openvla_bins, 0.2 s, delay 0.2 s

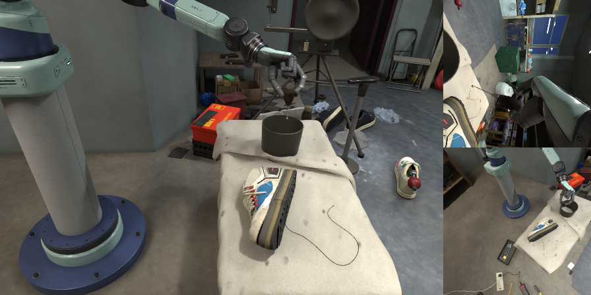R 188 -155 876, 15 94 -30, 98 -17 -5, 23, tips 15 27 124, 24 65 126, 7 66 125, -10 42 56, -22 42 51. Camera 1051, 0 -83 -56

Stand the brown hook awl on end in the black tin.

133 125 146 118 115 127 22 128 128 128 128 128 128 128 128 128 128 128 128 128 128 128
